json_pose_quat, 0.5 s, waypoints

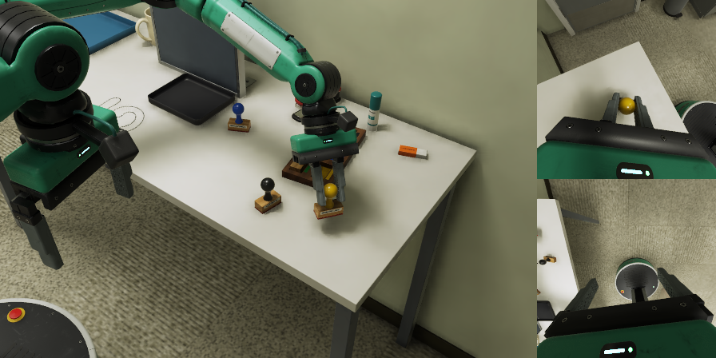R 577 36 337, 0 0 -100, 0 -100 0, 110. L 719 443 83, 34 -38 -86, -73 -68 0, 26. Camera 952 -249 774, -35 66 -67, 89 45 -1
{"right": {"position": [0.577, 0.036, 0.337], "rotation": [0.001, 1.000, 0.000, -0.001], "gripper": 0.110}, "left": {"position": [0.719, 0.443, 0.083], "rotation": [0.107, 0.884, -0.385, 0.242], "gripper": 0.026}}

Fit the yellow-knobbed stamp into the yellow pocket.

{"right": {"position": [0.577, 0.035, 0.337], "rotation": [0.000, 1.000, 0.000, -0.001]}, "left": {"position": [0.680, 0.524, 0.088], "rotation": [0.036, 0.958, -0.114, 0.262], "gripper": 0.000}}
